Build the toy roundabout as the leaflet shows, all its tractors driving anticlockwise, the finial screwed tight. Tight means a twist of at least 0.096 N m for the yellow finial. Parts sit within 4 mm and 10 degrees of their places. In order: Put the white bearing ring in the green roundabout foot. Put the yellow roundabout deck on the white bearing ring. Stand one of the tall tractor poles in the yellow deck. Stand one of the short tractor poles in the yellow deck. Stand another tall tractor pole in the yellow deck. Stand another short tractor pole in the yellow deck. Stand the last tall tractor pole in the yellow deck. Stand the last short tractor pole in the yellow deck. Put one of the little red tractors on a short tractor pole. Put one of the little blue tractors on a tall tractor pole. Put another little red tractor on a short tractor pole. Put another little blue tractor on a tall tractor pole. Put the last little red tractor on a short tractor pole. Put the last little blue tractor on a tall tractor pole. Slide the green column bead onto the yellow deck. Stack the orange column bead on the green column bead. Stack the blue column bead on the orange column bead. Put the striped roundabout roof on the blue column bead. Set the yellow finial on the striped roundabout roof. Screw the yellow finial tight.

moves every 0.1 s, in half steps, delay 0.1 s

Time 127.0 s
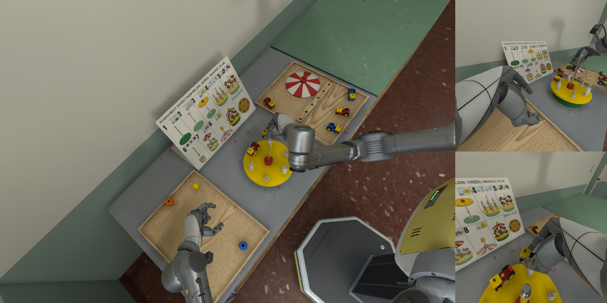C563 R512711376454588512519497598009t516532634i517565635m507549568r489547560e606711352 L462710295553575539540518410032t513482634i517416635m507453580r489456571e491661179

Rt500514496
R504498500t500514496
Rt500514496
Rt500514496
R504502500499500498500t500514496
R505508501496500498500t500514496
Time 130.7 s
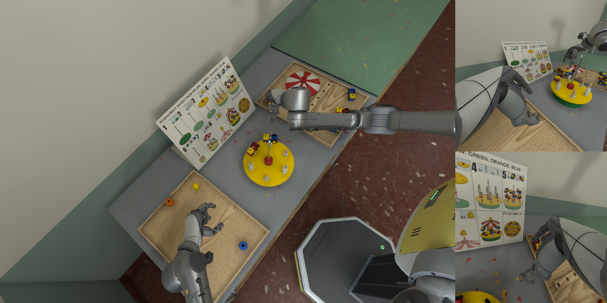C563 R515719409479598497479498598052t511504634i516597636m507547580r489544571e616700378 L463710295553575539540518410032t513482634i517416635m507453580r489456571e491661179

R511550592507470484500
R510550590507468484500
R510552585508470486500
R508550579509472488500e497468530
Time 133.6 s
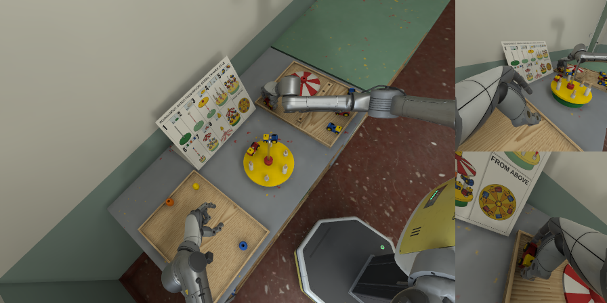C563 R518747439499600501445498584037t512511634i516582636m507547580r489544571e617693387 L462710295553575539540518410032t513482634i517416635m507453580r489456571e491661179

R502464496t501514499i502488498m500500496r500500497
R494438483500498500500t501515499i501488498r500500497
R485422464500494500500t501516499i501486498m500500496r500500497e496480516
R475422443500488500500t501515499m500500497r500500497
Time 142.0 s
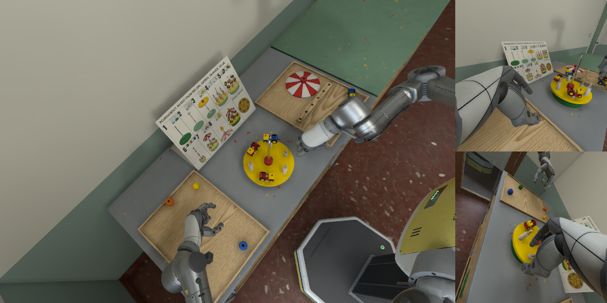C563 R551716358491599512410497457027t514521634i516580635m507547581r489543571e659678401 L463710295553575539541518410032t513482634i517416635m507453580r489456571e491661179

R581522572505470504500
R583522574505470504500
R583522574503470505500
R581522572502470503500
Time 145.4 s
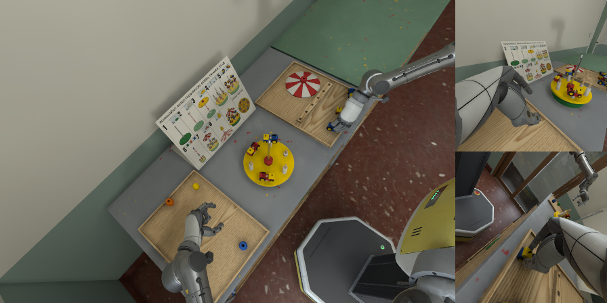C563 R591744395476597510446495416009t515531634i517565636m507547580r489543571e686649404 L463710295553575539540517410032t513482634i517416635m507453580r489456571e491661179

Rt501515496r500500497
Rt501515496i502485495m500500497r500500497
R502496499t501515496m500500497r500500497
R502484499t501515496m500500497r500500497
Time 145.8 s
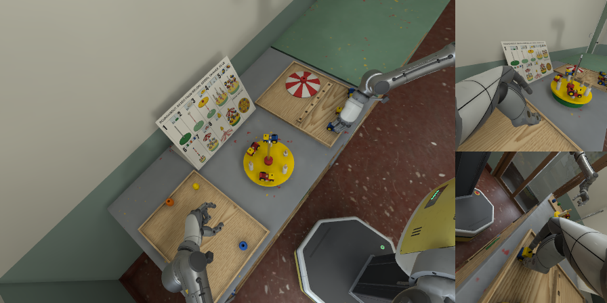C563 R591744395476597510446495416008t515532634i517564635m507547575r489543566e687649404 L463710295553575539540517410032t513482634i517416635m507453580r489456571e491661179

R498466497500498500500t501515496m500500497r500501497
R487440487500490500500t501515496m500500497r500501497
R475422478500482500500t501515496m500500497r500501497
R460428468500474500500t501515496m500500497r500501497
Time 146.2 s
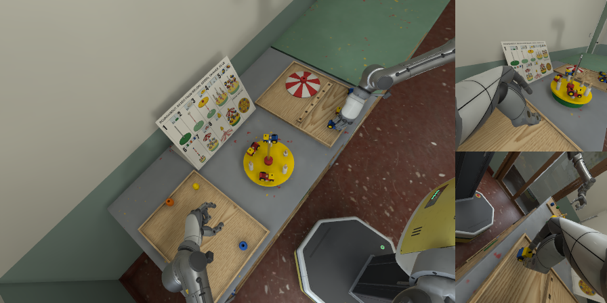C563 R588733393475596508452495412008t515532634i517564635m507547572r489545563e686643405 L463710295553575539540517410032t513482634i517416635m507453580r489456571e491661179

R451442462500466500500t501515496m500500497
R446456458500464500500t501515495m500501497r500501499
R446466458500464500500t501515495r500502499
R448474457499464498500t501515496e422524522
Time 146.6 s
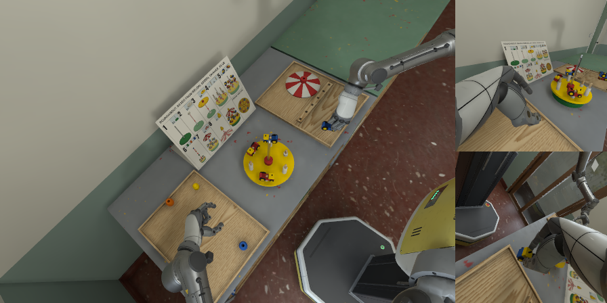C563 R578724385474596503472496404008t515532634i517565635m507548569r489546561e679645408 L463710295553575539540517410032t513482634i517416635m507453580r489456571e491661179

R449478459499464498500t501515496
R447478460498464501500t501515496
R447480460498464501500t501515496
R448480457500464500500t501515496
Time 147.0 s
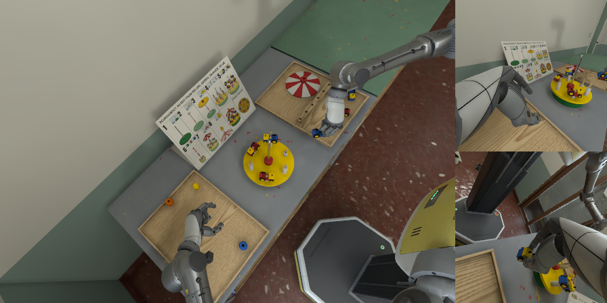C563 R565719375474596494503495400008t515532634i517564635m507548568r489547560e658651412 L463710295553575539540517410032t513482634i517416635m507453580r489456571e491661179

R449480459500464500500t501515496
R449480459500464500500t501515496
R449482459500464500500t501515496
R449480459500464500500t501515496
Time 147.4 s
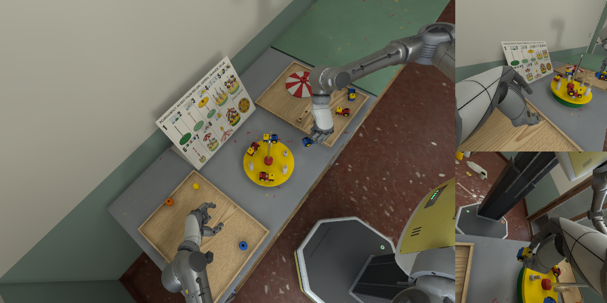C563 R554715366477596488530495405008t515532634i517564635m507548568r489547560e639655412 L463710295553575539540517410032t513482634i517416635m507453580r489456571e491661179

R447480460500464500500t501515496e399500489
R447480460502464499500t501515496e396496484
R449480459502466499500t500515496e400496479
R449480459500466500500t500515496e402496473
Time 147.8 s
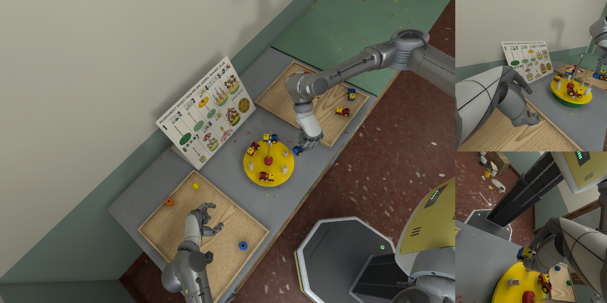C563 R542711357481597482554495416008t515532634i517564635m507548568r489547560e618655409 L462710295553575539540517410032t513482634i517416635m507453580r489456571e491661179

R449482459500464500500t500515496
R450486460501466502500t500515496
R454492463501468502500t500515496
R470506474500478500500t500515496
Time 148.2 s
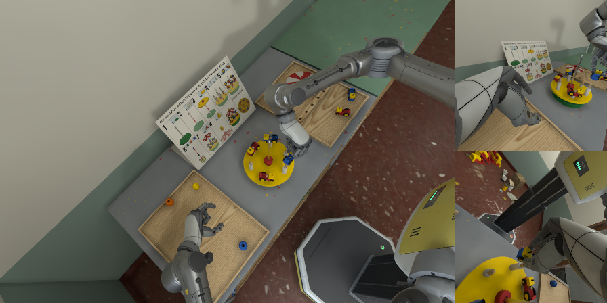C563 R532708349485596478572495431008t515532634i517564635m507548568r489547560e602654403 L462710295553575539540517410032t513482634i517416635m507453580r489456571e491661179

R487516487500490500500t500515496
R498514497501496502500t500515496
Rt500515496
Rt500515496
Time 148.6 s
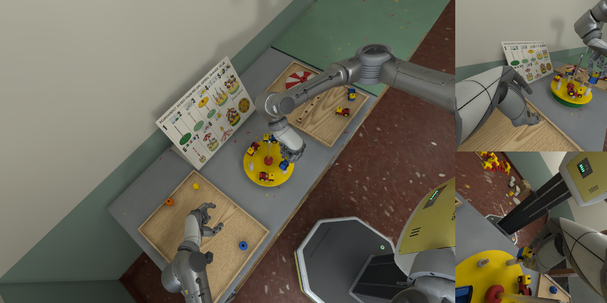C563 R529711346487597477577495437008t515532634i517564635m507548568r489547560e595656398 L463710295553575539540518410032t513482634i517416635m507453580r489456571e491661179

Rt500515496
Rt500515496
Rt500515496
Rt500515496
Rt500515496
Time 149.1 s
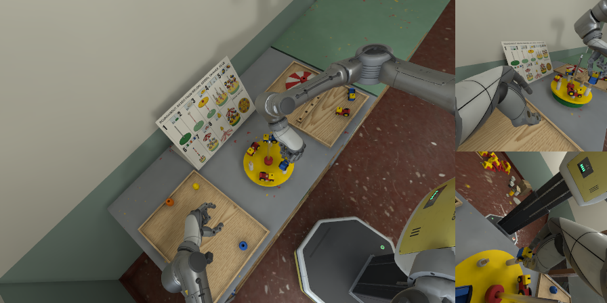C563 R529711346487597477577495437008t515532634i517564635m507548568r489547560e595656398 L463710295553575539540518410032t513482634i517416635m507453580r489456571e491661179

Rt500515496
Rt500515496
R504502500498504501500t500515496
R506506499498508501500t500515496
R506508499499508503500t500515496
R504510500499506503500t500515496
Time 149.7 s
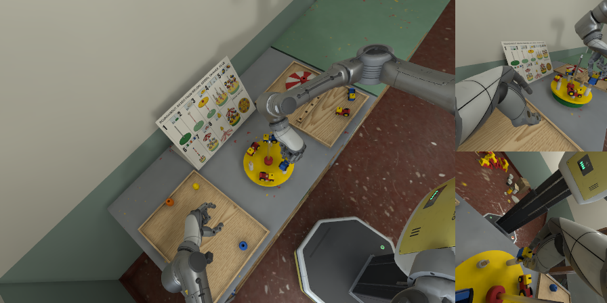C563 R529712346486596477575495434008t515532634i517564635m507548568r489547560e596656399 L462710295553575539540518410032t513482634i517416635m507453580r489456571e491661179

R504510500t500515496
R502512499500502500500t500515496
R502518499t500515496
R503522501t500515496
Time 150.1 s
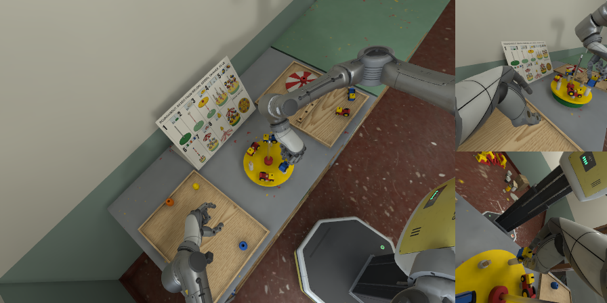C563 R529716346485596477573495432008t515532634i517564635m507548568r489547560e597659398 L462710295553575539540518410032t513482634i517416635m507453580r489456571e491661179

R504522500t500515496
R504520500t500515496
R504512500t500515496
Rt500515496
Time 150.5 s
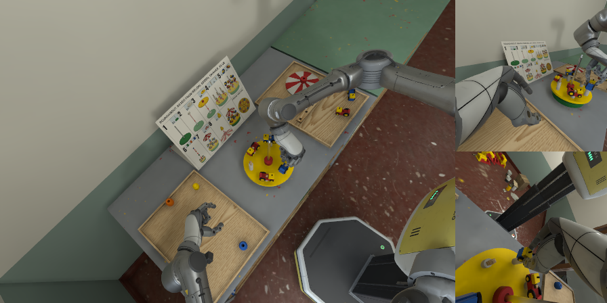C563 R529720346485596477573495432008t515532634i517564635m507548568r489547560e597661398 L463710295553575539540518410032t513482634i517416635m507453580r489456571e491661179

Rt500515496
Rt500515496
Rt500515496
Rt500515496
Rt500515496
R504498502t500515496
Rt500515496
Rt500515496
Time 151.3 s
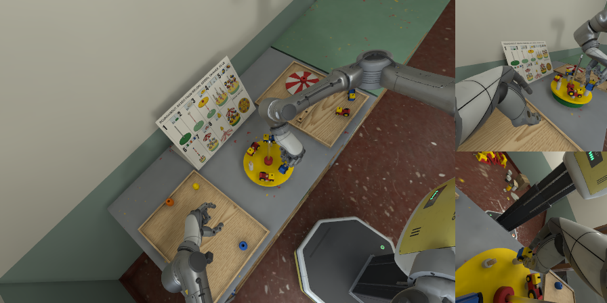C563 R530720346485596477573495432008t515532634i517564635m507548568r489547560e597661398 L462710295553575539540518410032t513482634i517416635m507453580r489456571e491661179

Rt500515496
Rt499515496
Rt499508498i501492498
Rt500501500i500499500
R502498499500498500500t500499500i500501500
hold
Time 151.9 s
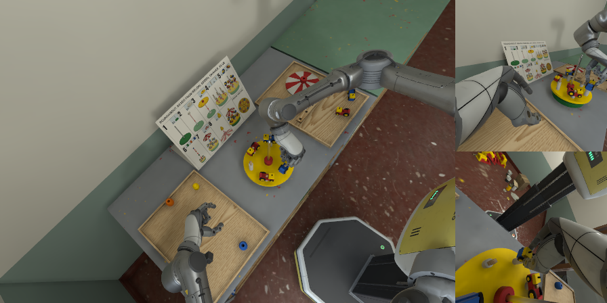C563 R530720346485596477573495432010t515531634i517566636m507548568r489547560e597661398 L462710295553575539540518410032t513482634i517416635m507453580r489456571e491661179

Rt500499500i500501500
hold
R504492500t499496500i499504500e497490502
R504476500t499493499i500510499m500498504r500498505
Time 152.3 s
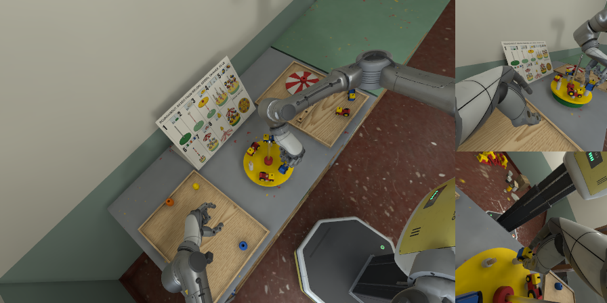C563 R529719346485596477574495433013t515529634i517567636m507548568r489547560e597660398 L462710295553575539540518410032t513482634i517416635m507453580r489456571e491661179

R514466512500506500500t499490500i500513500m500497505r500497507
R535468535503516498500i500510500m500499508r500497507
R557482554504526495500t500497500m499500507r500499506
R569502568503530493500m499501506r500499504
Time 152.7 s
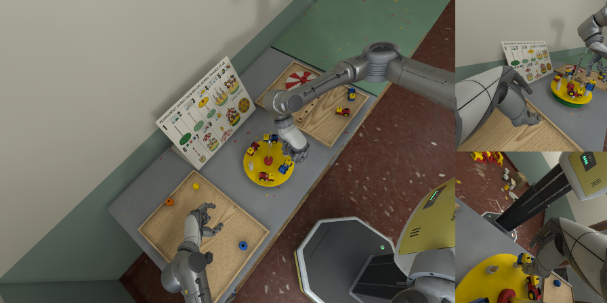C563 R536714352484597481566496425027t514520634i516580636m507546576r489544568e606657404 L462710295553575539540518410032t513482634i517416635m507453580r489456571e491661179

R575516574503534493500t500501500r500500503e594494534
R575522574503534493500m500501502e596488530
R574522575503534493500
R574522575505534492500
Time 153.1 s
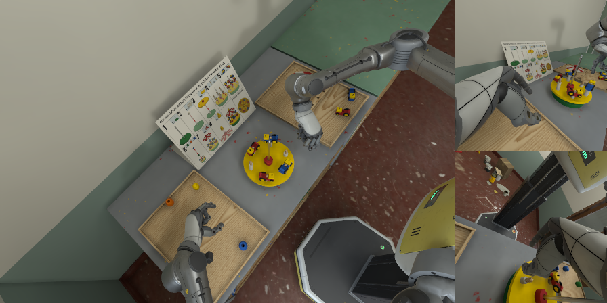C563 R551718369485598487545495411027t514521634i516581636m507547580r489544571e628655411 L463710295553575539541518410032t513482634i517416635m507453580r489456571e491661179

R575522576504534491500
R575522574502534492500
R574522575502536492500
R574522575502534492500e575480501
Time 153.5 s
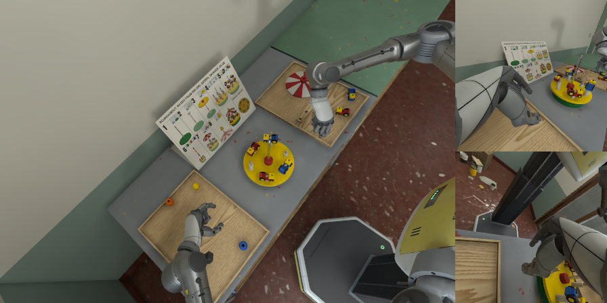C563 R567723385489599493520495402027t514521634i516581636m507547580r489544571e647652413 L463710295553575539541518410032t513482634i517416635m507453580r489456571e491661179

R575522576502534492500e567478499
R574522575502534492500e561482496
R574520575500534493500e557484493
R572520576500534493500
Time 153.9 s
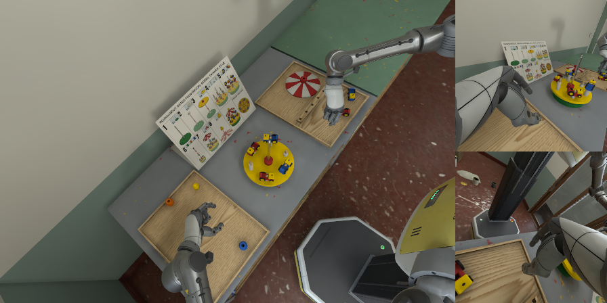C563 R580727400493600496497496400027t514521634i516581636m507547580r489544571e659649412 L463710295553575539540518410032t513482634i517416635m507453580r489456571e491661179

R571524574499534491500
R570526572499532491500
R557526559499526494500
R536526536501518497500
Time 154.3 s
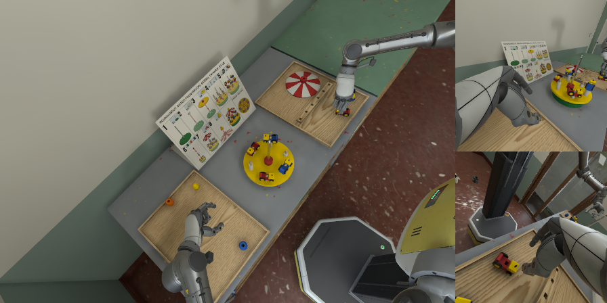C563 R596734417498600495471495405027t514521634i516581636m507547580r489544571e671647410 L463710295553575539540518410032t513482634i517416635m507453580r489456571e491661179

R518522515
R507510503502502499500
hold
hold
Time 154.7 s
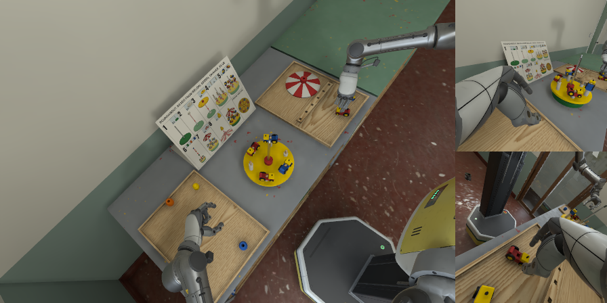C563 R598737420498600496467496406027t514521634i516581636m507547580r489544571e671648410 L463710295553575539540517410032t513482634i517416635m507453580r489456571e491661179

hold
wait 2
R501498497
hold
hold
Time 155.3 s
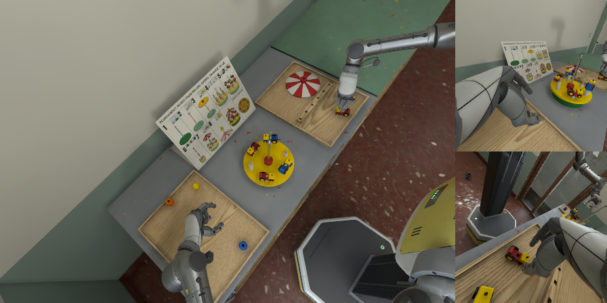C563 R598737419498600496467496406027t514521634i516581636m507547580r489544571e671648410 L463710295553575539540517410032t513482634i517416635m507453580r489456571e491661179

hold
R501514497t501503500i500496500
R499528498t501505500i500494500
R499534498i500494500e482520502
R502530499t501504500i500494500
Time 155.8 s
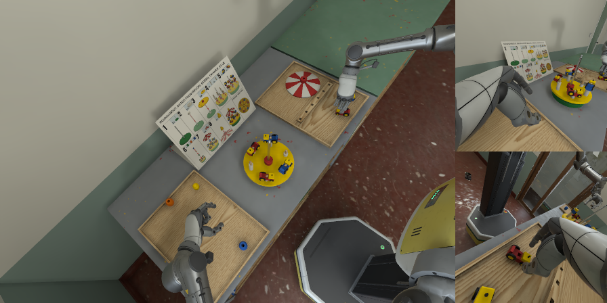C563 R598741419498600496467496406022t514524634i516577636m507547580r489544571e670651410 L463710295553575539540517410032t513482634i517416635m507453580r489456571e491661179

R502518499t501504500i500494500
Ri500494500
Rt501504500i500494499
Rt500504500i500493499
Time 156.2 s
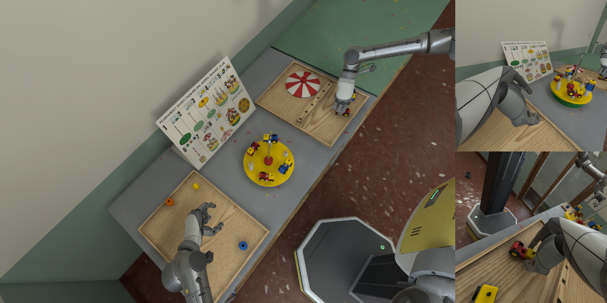C563 R598744419498600496467496406015t515528634i517571636m507547580r489544571e669652410 L463710295553575539540517410032t513482634i517416635m507453580r489456571e491661179

Rt500504500i500494500
Rt500504500
Rt500504499i500497499
Rt501509497i502491496m500500497r500500497
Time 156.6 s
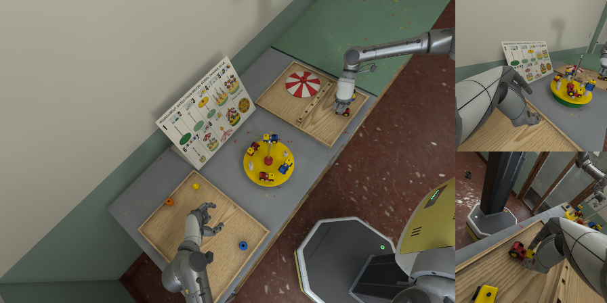C563 R598744419498600496467496406010t515531635i517566636m507547580r489544571e669652410 L463710295553575539540517410032t513482634i517416635m507453580r489456571e491661179

Rt501514496i502487495
Rt501513496m500500497r500500497
Rt501514496i502487496m500500497r500500497
R501496497t501514496m500500497r500500497
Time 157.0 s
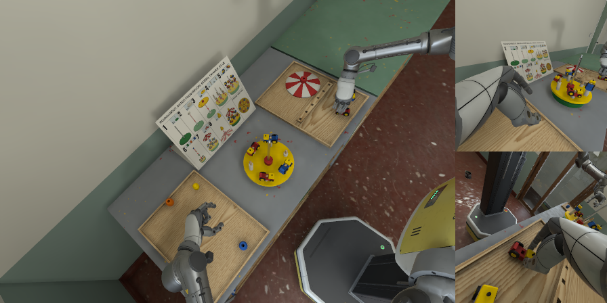C563 R598744419498600496467496406008t515532634i517565635m507548577r489544568e669652410 L463710295553575539540517410032t513482634i517416635m507453580r489456571e491661179

R500484496t501514497m500500497r500500497
R493470493500502500500t501514497m500500497r500501497
R468460475500512500500t501514497m500500497r500501497
R445458456500522500500t501514496m500500497r500501497
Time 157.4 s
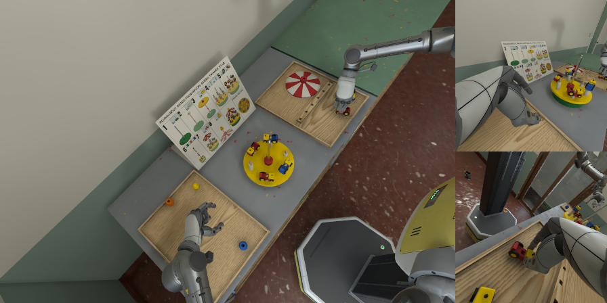C563 R596740418499600496465496406008t515532634i517565635m507548573r489544564e670649410 L463710295553575539540517410032t513482634i517416635m507453580r489456571e491661179

R431462444500526500500t501514496m500500497
R422466437498528501500t501514496m500500497r500501498e481492507
R418468435498530501500t501513496m500500497
R418470435498532501500t501513496m500501498r500501499
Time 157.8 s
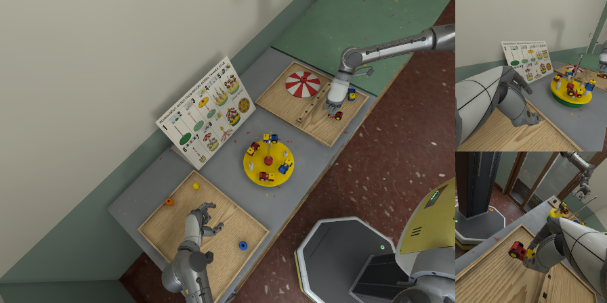C563 R581733406499600496448496415008t516532634i517565635m507548569r489545561e668647411 L463710295553575539540517410032t513482634i517416635m507453580r489456571e491661179

R419470437499530503500t501513496
R419468437501530502500t501514496
R419468437501530502500t501514496
R420470434499530503500t501513496e455508507
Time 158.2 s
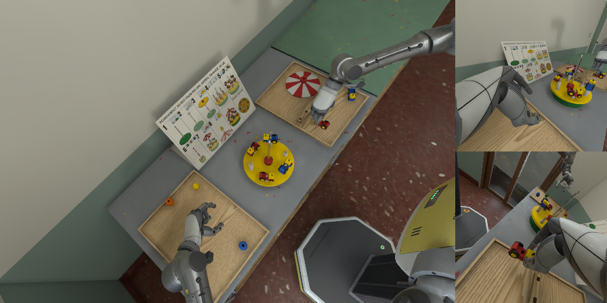C563 R563726393499600497430497429009t516532634i517565635m507549568r489546560e661648412 L463710295553575539540517410032t513482634i517416635m507453580r489456571e491661179

R420470434499530503500t501513496e451518504
R418470435499532503500t501513496
R418470435499532503500t501513496
R418470435502530503500t501513496
